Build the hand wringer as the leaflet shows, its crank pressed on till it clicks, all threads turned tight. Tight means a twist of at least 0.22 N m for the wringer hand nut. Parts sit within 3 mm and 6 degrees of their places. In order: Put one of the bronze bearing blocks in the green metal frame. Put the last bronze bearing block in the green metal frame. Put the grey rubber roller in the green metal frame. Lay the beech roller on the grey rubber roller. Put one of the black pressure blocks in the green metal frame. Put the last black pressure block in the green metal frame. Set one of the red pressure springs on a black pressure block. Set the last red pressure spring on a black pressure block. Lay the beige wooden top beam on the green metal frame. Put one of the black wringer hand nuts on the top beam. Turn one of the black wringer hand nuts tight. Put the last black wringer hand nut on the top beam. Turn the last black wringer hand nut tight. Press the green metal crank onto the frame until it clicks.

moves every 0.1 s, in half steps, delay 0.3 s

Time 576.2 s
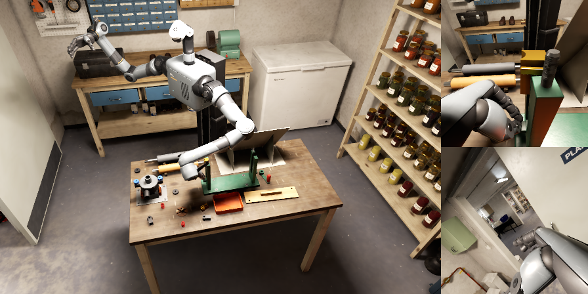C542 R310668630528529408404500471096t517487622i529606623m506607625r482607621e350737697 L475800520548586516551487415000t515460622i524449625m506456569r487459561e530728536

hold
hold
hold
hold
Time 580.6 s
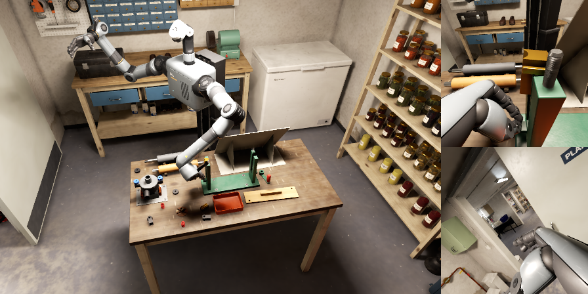C542 R310668630528529408404500471096t517487622i529606623m506607625r482607621e350737697 L474800520548586516551487415000t515459622i524449624m506456569r487459561e513695524

L492454482492492490500t501500500i500501500
L482408462484484478500t500510502i501489503m500500502r500500502
L478386455480480473500t500526502i502473503m500500504r500501504
L477388457480480473500t500532500i503467500m500500506r500501505
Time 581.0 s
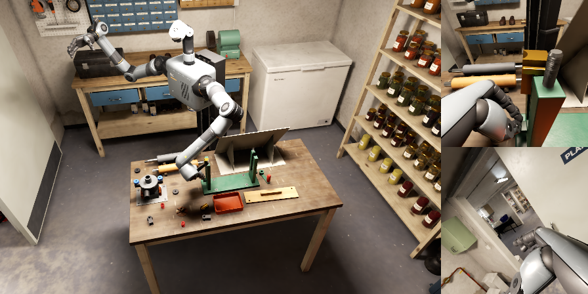C542 R310668630528529408404500471096t517487622i529606623m506607625r482607621e350737697 L475800520548586516551487415000t515459622i524449624m506456569r487459561e512694523

L475390454477478470500t501525499
L477396453473476465500
L477414459472474463500e478476497
L478434467472472461500t500501500
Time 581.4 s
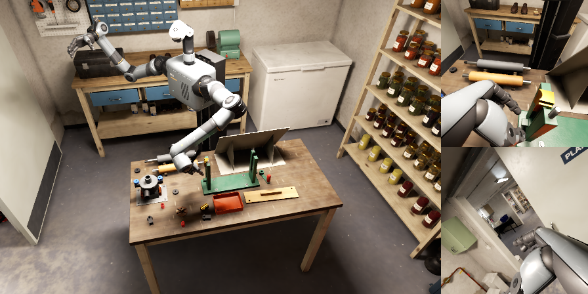C542 R310668630528529408404500471096t517487622i529606623m506607625r482607621e350737697 L471778512560579512558468425022t515480624i526427627m506457573r487460565e515687526

L483458476471470459500
L487480486469472460500t501499501i500501500
L489498493470472462500
L494508500470472462500
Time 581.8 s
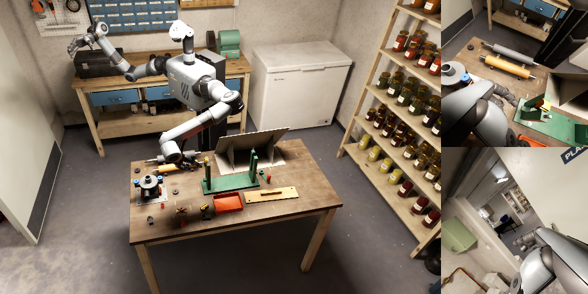C542 R310668630528529408404500471096t517487622i529606623m506607625r482607621e350737697 L467759503577563512558439446041t516493623i527414625m506456575r487460567e512682526

L497518510470472462500
L500524519470472462500e465502491
L504530530470472462500
L508536540470472462500
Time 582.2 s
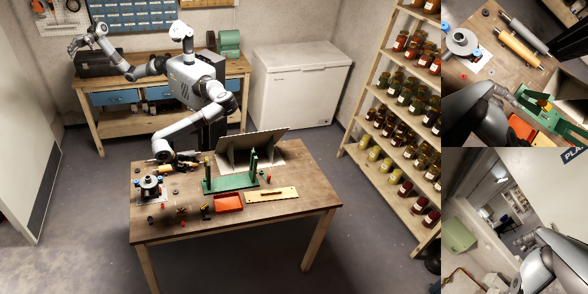C542 R310668630527529408404500471096t517487622i529606623m506607625r482607621e350737697 L465756501589541518545414474040t517493624i527415625m506456575r487460567e504682523

L510542547470470462500
L513542549473472465500
L509526531482484479500
L504508511493494492500
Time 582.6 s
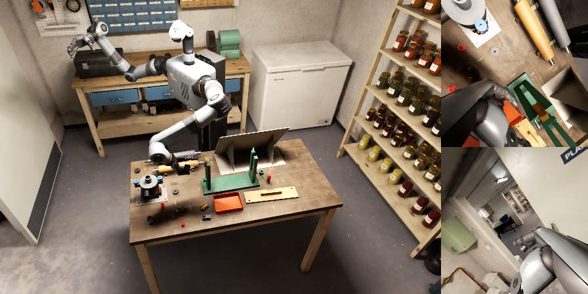C542 R310668630528529408404500471096t517487622i529606623m506607625r482607621e350737697 L466762508593520531520402502040t517493624i527415625m506456575r487460567e497684521

L501500502
hold
hold
hold
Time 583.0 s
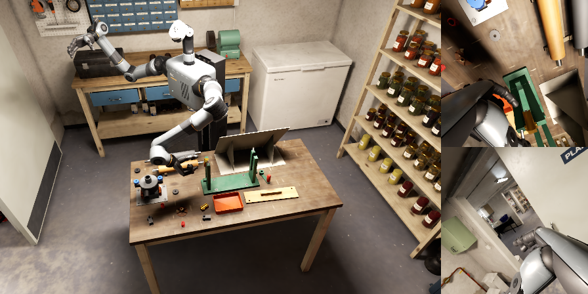C542 R310668630528529408404500471096t517487622i529606623m506607625r482607621e350737697 L467767515591509541502401517040t517492624i527415625m506456575r487460567e494686520

hold
hold
hold
hold
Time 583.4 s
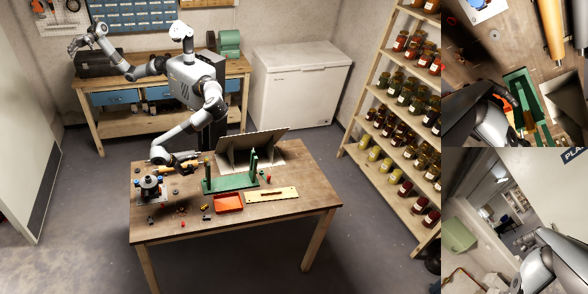C542 R310668630528529408404500471096t517487622i529606623m506607625r482607621e350737697 L467767515591509541502401517040t517492624i527415625m506456575r487460567e494686520

hold
hold
hold
hold
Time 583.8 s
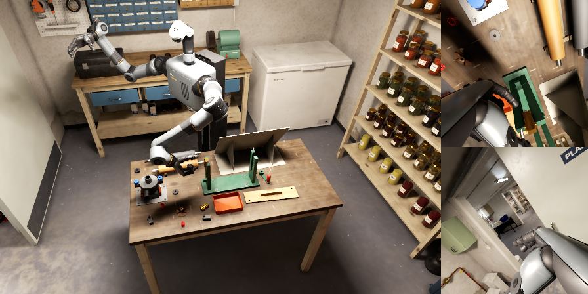C542 R310668630528529408404500471096t517487622i529606623m506607625r482607621e350737697 L467767515591509541502401517040t517492624i527415625m506456575r487460567e494686520

hold
hold
hold
L517516513
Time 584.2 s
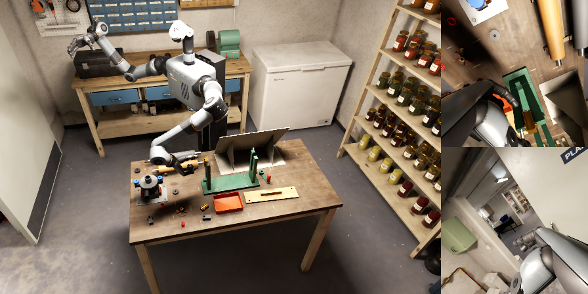C542 R310668630528529408404500471096t517487622i529606623m506607625r482607621e350737697 L467767515591509541502401517040t517492624i527415625m506456575r487460567e494686520

L536530524500502500500
L544526523
L539516516e523496505
L534510512
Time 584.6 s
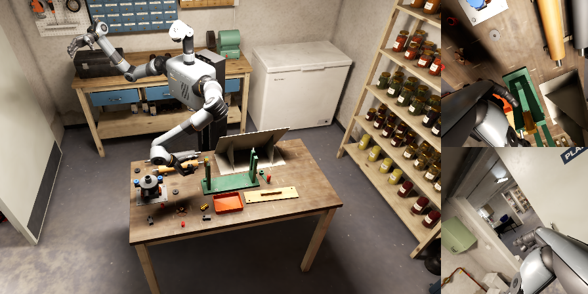C542 R310668630528529408404500471096t517487622i529606623m506607625r482607621e350737697 L468768516591509541502401517040t517493624i527415625m506456575r487460567e495686520

L526504508
L517502505
hold
hold
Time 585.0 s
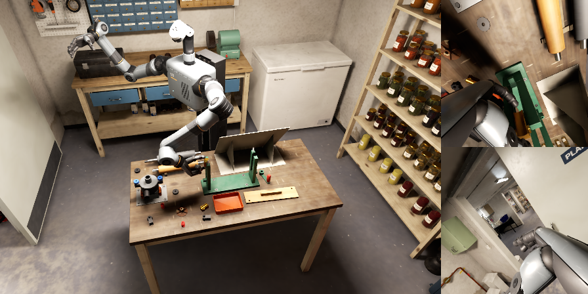C542 R310668630528529408404500471096t517487622i529606623m506607625r482607621e350737697 L477773520591509541502401517040t517493624i527415625m506456575r487460567e500686521

hold
hold
hold
hold
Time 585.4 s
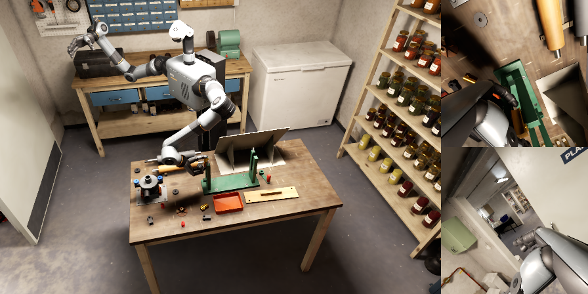C542 R310668630528529408404500471096t517487622i529606623m506607625r482607621e350737697 L479773520591509541502401517040t517493624i527415625m506456575r487460567e502686522

Lt500502500i500501500
Lt500499500i500504500
hold
Li500504500
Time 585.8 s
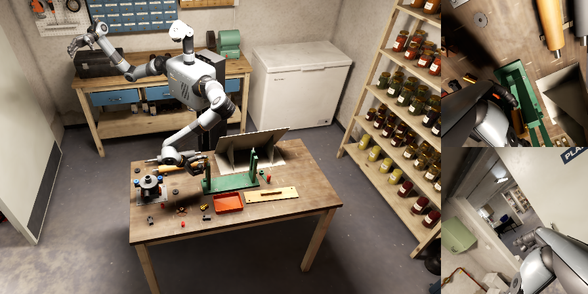C542 R310668630528529408404500471096t517487622i529606623m506607625r482607621e350737697 L479773520591509541502401517040t517493624i527415625m506456575r487460567e502686522

Lt500498500i500504500
Li500505500
Lt500498500i500505500
Lt499498500i499506500
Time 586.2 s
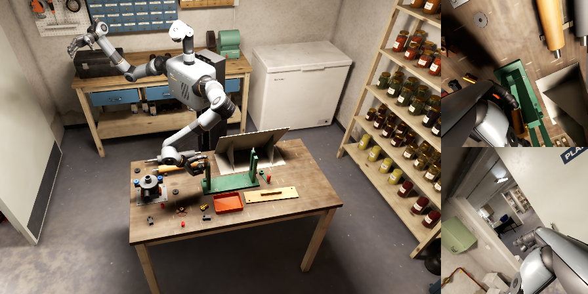C542 R310668630528529408404500471096t517487622i529606623m506607625r482607621e350737697 L479773520591509541502401517038t517492624i527419625m506456575r487460567e502686522

Lt499497500i499506500
Li500506500
Lt500496500i500502500
Lt500496500
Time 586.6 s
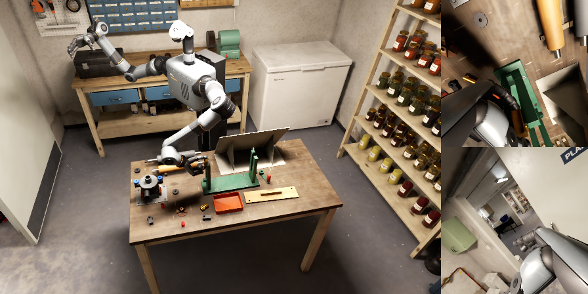C542 R310668630528529408404500471096t517487622i529606623m506607625r482607621e350737697 L479773520591509541502401517033t517490624i526425625m506456575r487460567e502686522

Lt500496499
Lt500495499
Lt500495500
Lt500497500i499506499
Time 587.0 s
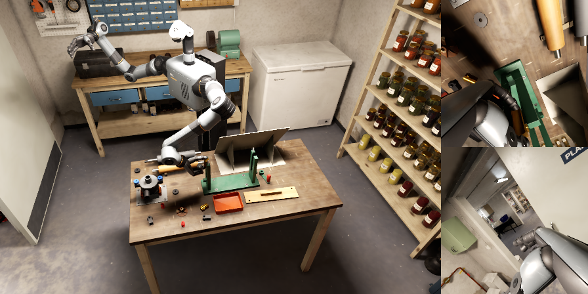C542 R310668630528529408404500471096t517487622i529606623m506607625r482607621e350737697 L479773520591509541502401517028t517486624i526428626m506456575r487460567e502686522

Lt501486498i498517495m500500497r500499498
Lt502476495i498527491r500500497
Lt503471493i498530489m500500497
Lt504471492m500500497r500500497
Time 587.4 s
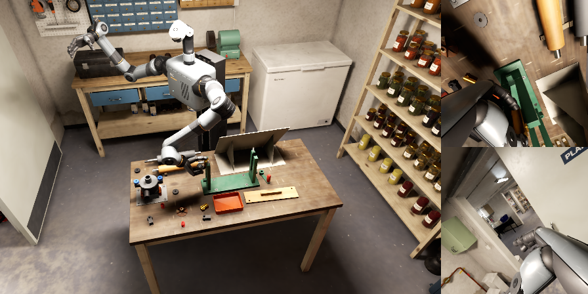C542 R310668630528529408404500471096t517487622i529606623m506607625r482607621e350737697 L479773520591509541502401517025t516483624i526428626m506456575r487460567e502686522

Lm500500497r500500497
Lm500500497r500500497
Lm500500497r500500497
hold
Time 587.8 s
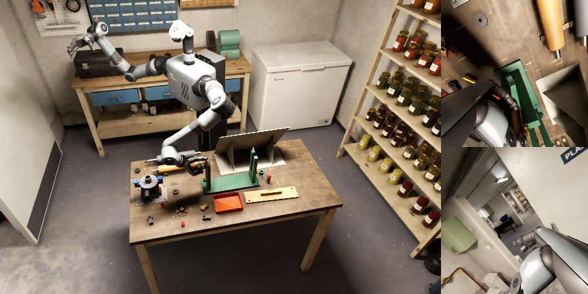C542 R310668630528529408404500471096t517487622i529606623m506607625r482607621e350737697 L479773520591509541502401517022t515482623i526430625m506456572r487460563e502686522

Lm500500497r500499497
L499494498
L495488498m500500497
L483484495r500499499
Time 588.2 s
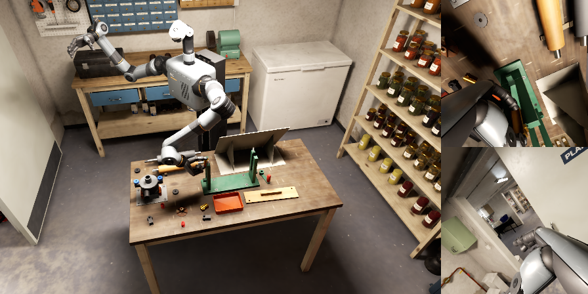C542 R310668630528529408404500471096t517487622i529606623m506607625r482607621e350737697 L479773520591509541502401517022t515482623i526430625m506456568r487460559e502686522

L472486493
L459490491t506472493m500499499r500499499
L452490489
L464492494
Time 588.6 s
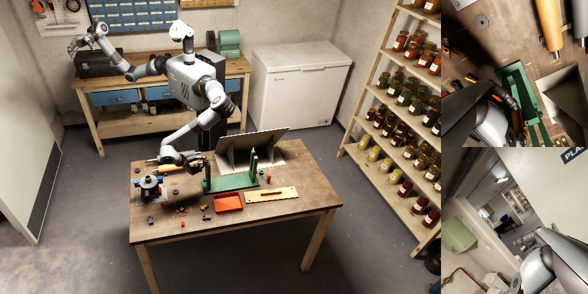C542 R310668630528529408404500471096t517487622i529606623m506607625r482607621e350737697 L477771520591509541502401517022t515481623i526430625m506456564r487458557e502685522

L485496499
hold
hold
hold
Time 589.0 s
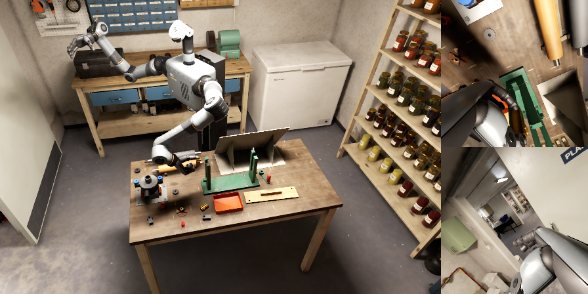C542 R310668630528529408404500471096t517487622i529606623m506607625r482607621e350737697 L468769518591509541502401517022t514481623i526430625m506455564r486458557e495686520

hold
L492514503515510514500
L486528507530520530500t507472493r500499500
L484532510536524536500
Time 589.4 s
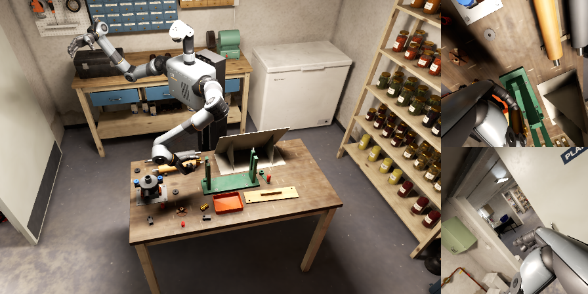C542 R310668630528529408404500471096t517487622i529606623m506607625r482607621e350737697 L469769518591509541502401517022t515481623i526430625m506455564r486458557e495686520

L486532509536524536500
L486532509534524537500e504508499
L484532508532524537500
L484532508531522540500
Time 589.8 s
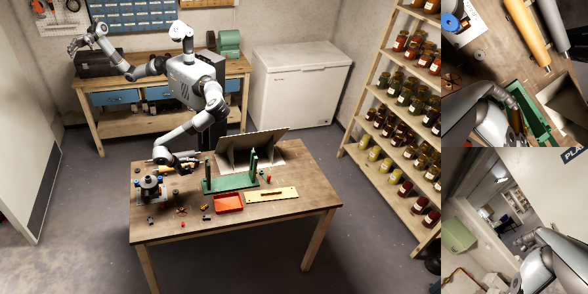C542 R310668630528529408404500471096t517487622i529606623m506607625r482607621e350737697 L466775519593521530523403494022t515482623i526430625m506455564r486457557e496688520

L486534509530520543500
L486534507528518543500
L486536507527518546500
L486536507523516547500
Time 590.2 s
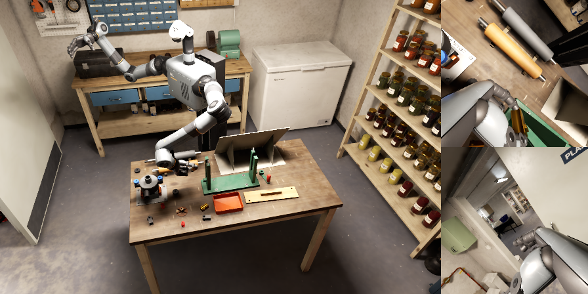C542 R310668630528529408404500471096t517487622i529606623m506607625r482607621e350737697 L462783520589541522546418466022t515482623i526430625m506455564r486457557e498690520

L486538507520516550500
L486540507514514552500
L484544510510512554500
L484544510504508554500
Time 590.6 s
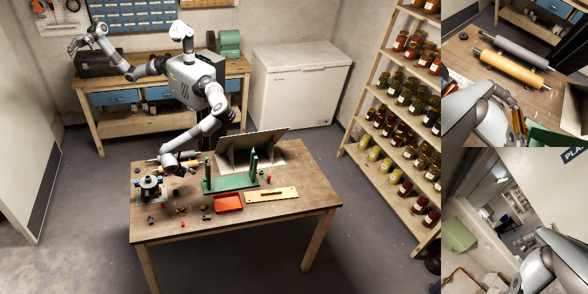C542 R310668630528529409404500471096t517487622i529606623m506607625r482607621e350737697 L458792522573565520564445446023t515482623i526430625m506455564r486457557e502693520

L484548510498506554500e529506509
L487552511495504553500t507471492i497530489
L488556508493504547500
L492556507494502532500
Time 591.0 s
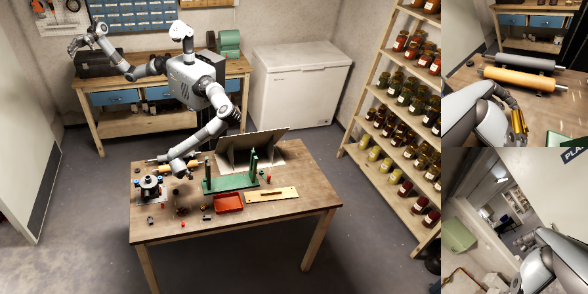C542 R310668630528529409404500471096t517487622i529606623m506607625r482607621e350737697 L454802524544588519575476438023t516482623i526430625m506455564r486457557e509696522

L497552503497500516500
L499532503
L498512501
hold
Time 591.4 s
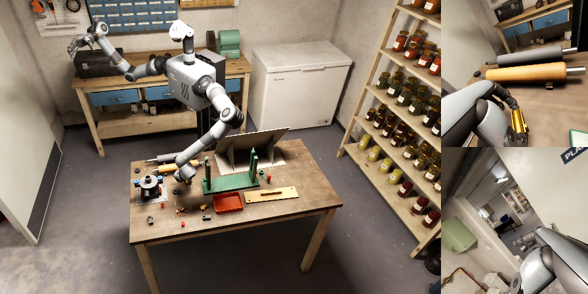C542 R310668630528529408404500471096t517487622i529606623m506607625r482607621e350737697 L450814525518597515578495437023t517482623i526430625m506455564r486457557e513700523

hold
hold
L502498499
hold
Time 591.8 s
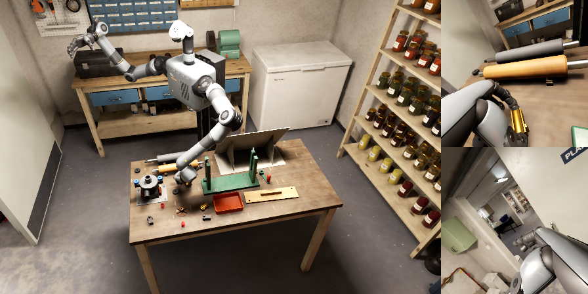C542 R310668630528529408404500471096t517487622i529606623m506607625r482607621e350737697 L450817525517598515578496437023t517482623i526430625m506455564r486457557e511703522

L502496499
hold
L500498500
hold
hold
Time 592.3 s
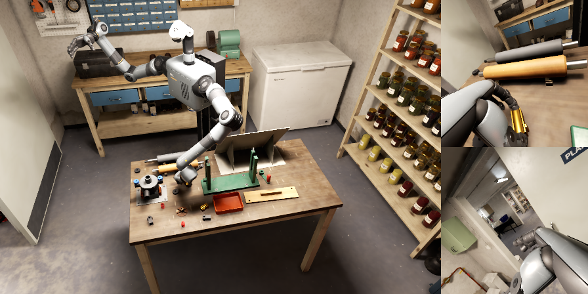C542 R310668630528529408404500471096t517487622i529606623m506607625r482607621e350737697 L450817525517598515578496437023t517482623i526430625m506455564r486457557e512703522

L500506500
L500512500501500502500
L500514500499500503500
L502514499499500503500
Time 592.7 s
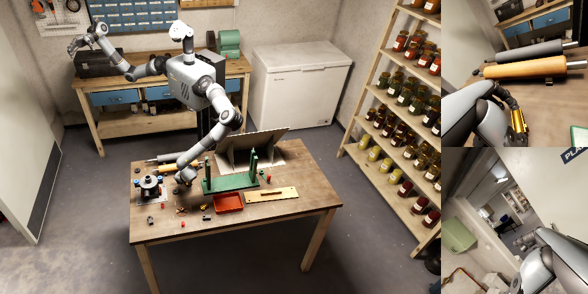C542 R310668630528529408404500471096t517487622i529606623m506607625r482607621e350737697 L450817525517598515578496437023t517482623i526430625m506455564r486457557e512703522

hold
hold
hold
hold
